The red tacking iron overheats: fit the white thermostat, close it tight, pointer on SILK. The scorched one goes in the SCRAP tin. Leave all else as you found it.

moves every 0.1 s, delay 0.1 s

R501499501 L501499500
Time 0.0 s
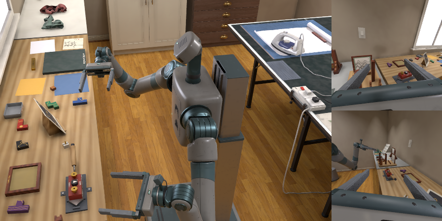C536 R418736617496523403401511506128e456792711 L455739459404517521517477596128e544807459

B501497500
B504491500
B508481500
B513471500
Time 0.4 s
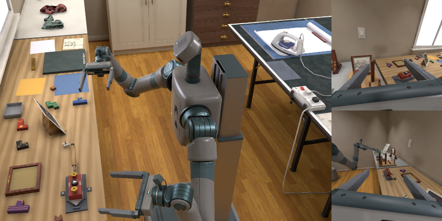C536 R417735618496523403401511507128e455792713 L454739460404517521517477596128e543807460

R499501504 B517463500
B520456500
B522450500
B524445500
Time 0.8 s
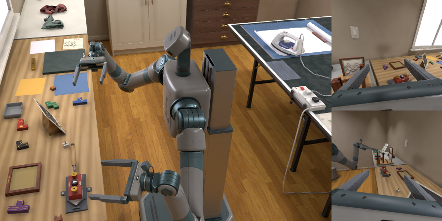C536 R405736634496523403401511507128e445792727 L442739476404517521517477596128e533807474

B525441500
B526439500
B526439500
L501499501 B526440500
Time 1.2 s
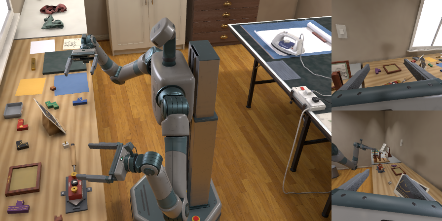C536 R389736658496523403401511506128e429792750 L426739500404517521517477596128e518807497

B525443501
B524447501
B521452500
B518459500
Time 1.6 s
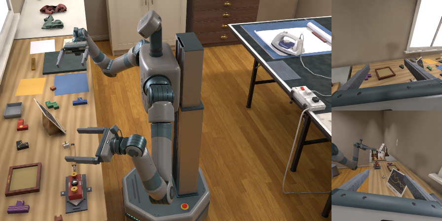C536 R373736680496522403401511506128e413792772 L411738523404517521516477596128e502807520

B515467500
B511475500
B507484500
B503493500
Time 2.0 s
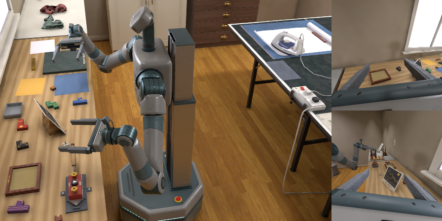C536 R365736693497522403401511506128e403792786 L402738535404517521516477596128e492807534

hold
hold
hold
hold
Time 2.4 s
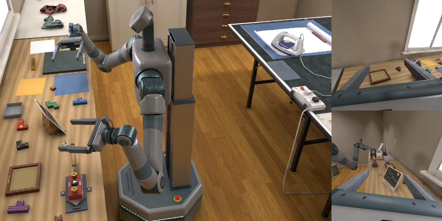C536 R365736693496523403401511506128e402792788 L402739535404517521517477596128e491807535

hold
hold
hold
L503501495499496498460
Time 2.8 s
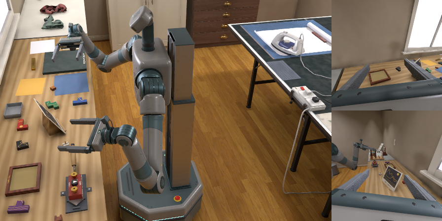C536 R364736693496523403401511506128e402792788 L402739535404517521517477596128e491807535

L504504490498492495460
L505506483497489493460
L504507478497487491460
L503508473497486490460
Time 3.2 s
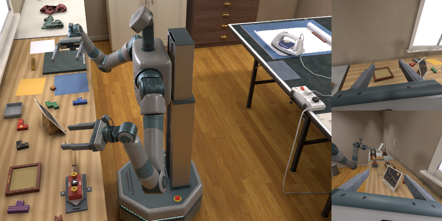C536 R364736693496523403401511506128e402792788 L403740531403523512507478597088e493805534

L501508470497485490460
L500509469497484489500
L499508470498483489478
L498509472499483488500
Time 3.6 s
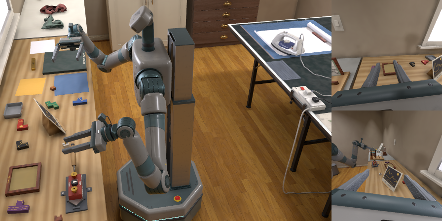C536 R364736693496523403401511506128e402792788 L403743521406535494487482597046e497800529

L497509474499483488500
L495510477500483488500
L495510481500482488500
L495511485501482487500
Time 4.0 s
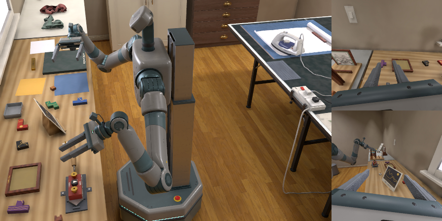C536 R364736693496523403401511506128e402792788 L402747512415547476466485593043e499791522

L495512490502482487500e503451473
L496514495503481487500e507441470
L498515500504481487500e504434471
L502518505505481487500e505422472
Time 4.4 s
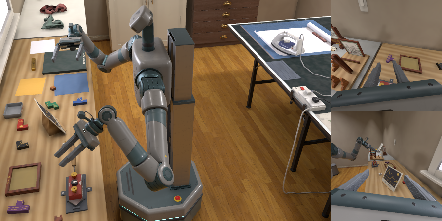C536 R364736693496523403401511506128e402792788 L399752509430560461445489583043e500775513

L505519509506481488500e503412476
L508519511506483489500
L510517511506485491500
L511516510506487492500
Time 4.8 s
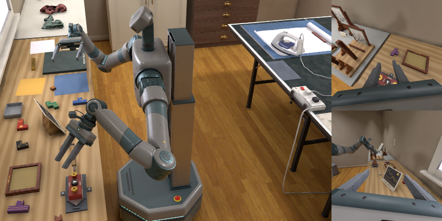C536 R364736693496523403401511506128e402792788 L400758512449571452427493568043e501748504

L515518512508485492500e503394501
L520522516510482491500e492394508
L520526517512480490500e480410512
L514528512514479489500e470435512
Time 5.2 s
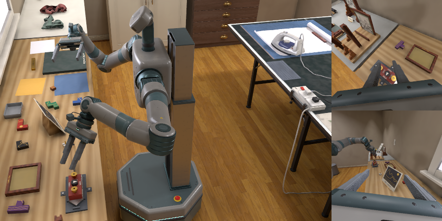C536 R364736693496523403401511506128e402792788 L405765516465580451415496553043e502716504

L507529505515477490500e468457509
L504531501517476491500
L502531500517477493500
L501528500515480495500
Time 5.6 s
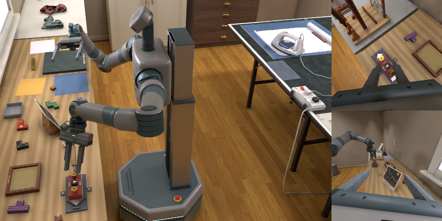C536 R364736693496523403401511506128e402792788 L408776518487591460404499528043e492698507

L501521500511485496500
L501512501
L501504501
hold
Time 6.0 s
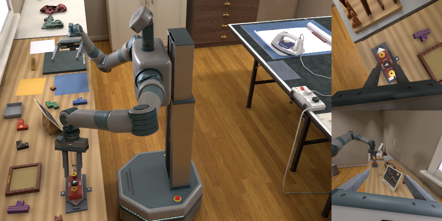C536 R364736693496523403401511506128e402792788 L408783518497595470401501512043e486697507

hold
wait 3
L502498501
hold
hold
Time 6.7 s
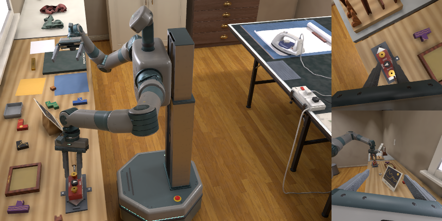C536 R364736693496523403401511506128e402792788 L408783518497595470401500511043e486697507

hold
hold
L501506500
L501513501
L501519501
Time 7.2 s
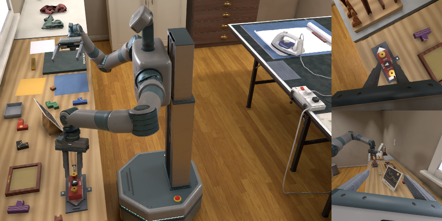C536 R364736693496523403401511506128e402792788 L408783518497595470401500511043e487697507

L501521501
L501517500
L501512500501500501500
L501506500
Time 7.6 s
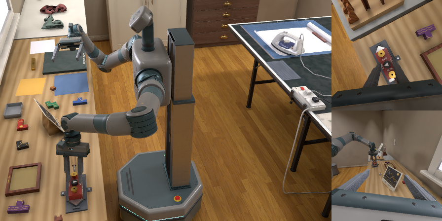C536 R364736693496523403401511506128e402792788 L408790518497595470401501511043e485699507

L501503501500500501480
hold
hold
hold
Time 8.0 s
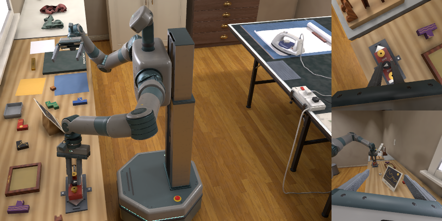C536 R364736693496523403401511506128e402791788 L408792518496595470401500511028e485700506

L501499500
L501497500
L501493500
L500486500
L497480500
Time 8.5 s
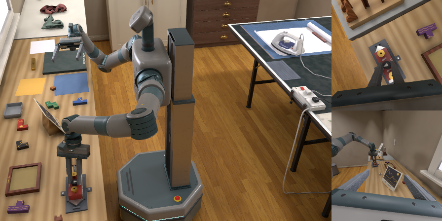C536 R364736693496523403401511506128e402792788 L408791518496595470401500511028e485700506

L483479498
L467483495
L449496492
L439511491
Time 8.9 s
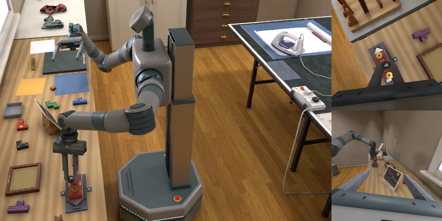C536 R365736693496523403401511506128e402792788 L403785517496595470401500511028e481694508

L441526491
L450536492500501501500
L466538495e458515508
L480535497
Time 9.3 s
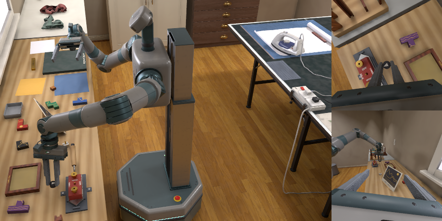C536 R364736693496523403401511506128e402791788 L384792513498595470401501511028e460689514

L492527498
L497519499
L499512500
L500508500
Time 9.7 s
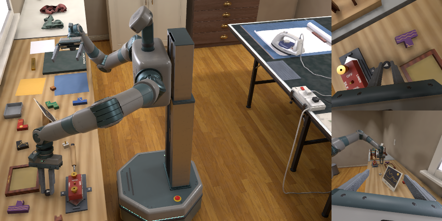C536 R364736693496523403401511506128e402792788 L379802512497595470401500512028e453694515

hold
hold
hold
L502500501500500500515
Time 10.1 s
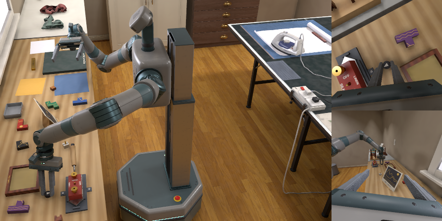C536 R364736693496523403401511506128e402792788 L378804512496595470401500512028e452695515

hold
hold
hold
L501498500
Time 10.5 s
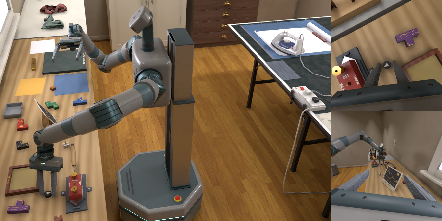C536 R364736693496523403401511506128e402792788 L379804512496595470401500512043e452695515

L500496500
L500492500500501500500
L501486501500505499500
L501481501501513496500
L503476500501529491500
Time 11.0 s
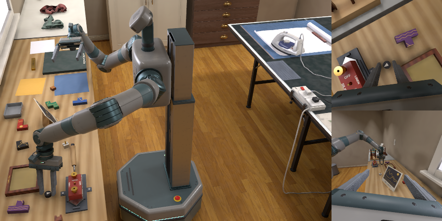C536 R364736693496523403401511506128e402792788 L379803512496595471401500514043e452694515

L505474499501545487500
L507474499501555484500e517496495
L510476499502560483496
L511478498502562484500
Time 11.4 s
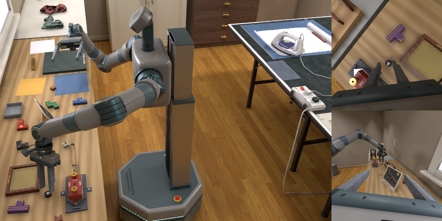C536 R364736693496523403401511506128e402792788 L380795512496596474417512554043e457692514

L513480498502563484500
L514482498502563485500
L515483498502564486500e519506493
L516485497502565486500e520509492
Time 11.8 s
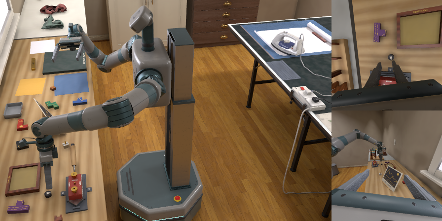C536 R364736693496523403401511506128e402792788 L384788511497598479477520595039e464692512

L517486497502566487500e519510492
L518487497502567488500e520511492
L519488497503567488500e520512492
L519490497503567489500
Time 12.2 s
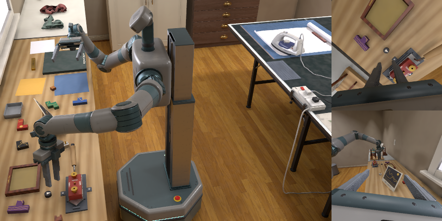C536 R364736693496523403401511506128e402792788 L389783510498599483552515584039e472695509

L519491497503567490500
L520492497503567491500
L521493497503567492500
L522494497503567493500e521520493
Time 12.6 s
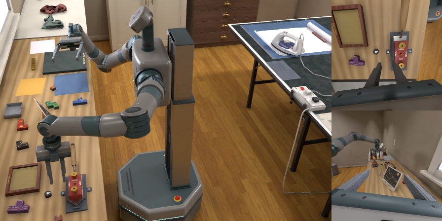C536 R364736693496523403401511506128e402792788 L395780509499599489597504523039e480700507

L523496496503567494500
L523498496503567495500
L524501496503567495500
L525504496504567496500
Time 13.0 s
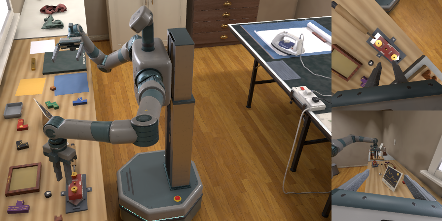C536 R364736693496523403401511506128e402792788 L402779508499600494585498448039e488707504

L522509496503562497500
L517513497503554498500
L511512499502538499500
hold
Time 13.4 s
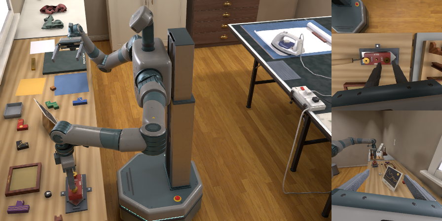C536 R364736693496523403401511506128e402792788 L410782507499600499529499404039e495716503

hold
hold
hold
hold
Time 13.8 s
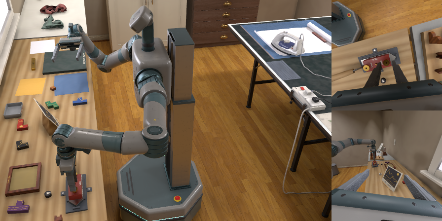C536 R364736693496523403401511506128e402792788 L411784507500600500511500401039e496718503

L501505501
L501511501
L501517501
L501518501
L501516501
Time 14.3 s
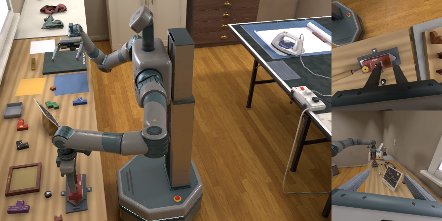C536 R364736693496523403401511506128e402792788 L411787507500600500511500401039e496718503

L501511501
hold
L501502501500501500476
hold
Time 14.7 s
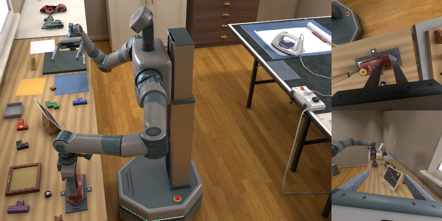C536 R364736693496523403401511506128e402792788 L411792507500600500511500401039e496719503

hold
hold
hold
hold
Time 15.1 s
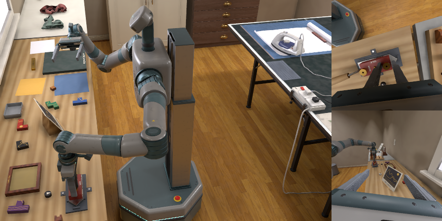C536 R364736693496523403401511506128e402792788 L411792507500600500510500401039e496719503

hold
hold
L501499500500496500500
L501499500500476500500e498500500
L501498500500453500500
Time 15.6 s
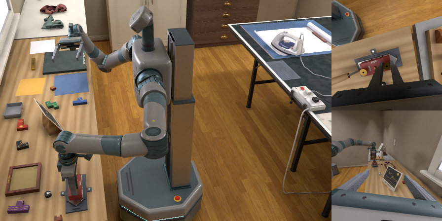C536 R364736693496523403401511506128e402792788 L411792507500600500511500401024e496719503

L501498500500437500500
L501498500500430500500
L501498500500428500500e497498500
L501498500500427500500
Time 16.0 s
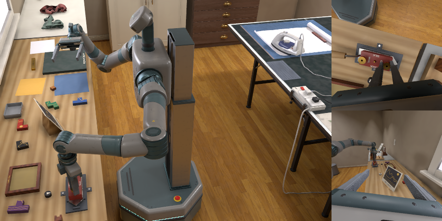C536 R364736693496523403401511506128e402792788 L411792507500600500567500426024e496719503

L501498500500427500500
L501498500500427499500
L501498500500427499500
L502499500500427499500e498499500
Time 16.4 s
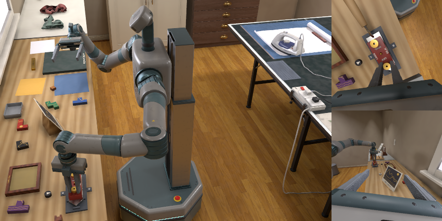C536 R364736693496523403401511506128e403791788 L410792507500600500600500501024e496719503

L502499500500427500500
L502499500500427500500
L502499500500427499500
L502498500500427499500
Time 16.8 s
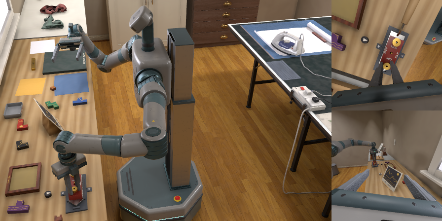C536 R364736693496523403401511506128e402792788 L410792507500600500566500575024e496719503

L502498500500427500500
L502499500500427500500
L502499500500427500500e499500500
L502499501500427500500
